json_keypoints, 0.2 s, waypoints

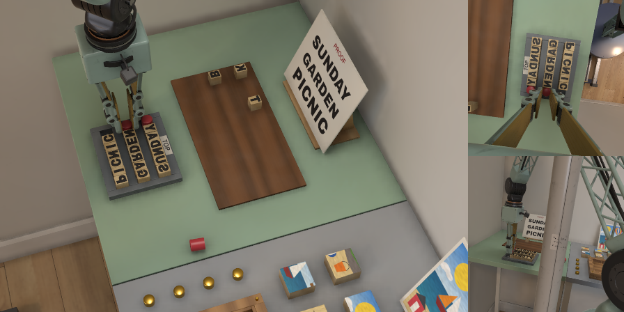R 527 488 43, 0 0 -100, -100 2 0, 20. Camera 397 -495 1274, 20 55 -81, 94 -33 1
{"arm": {"points": [527.2, 488.2, 163.2, 547.5, 487.8, 43.2, 507.0, 488.5, 43.2]}}

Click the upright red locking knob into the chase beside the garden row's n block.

{"arm": {"points": [527.3, 488.2, 163.2, 552.6, 487.7, 43.2, 501.8, 488.6, 43.2]}}
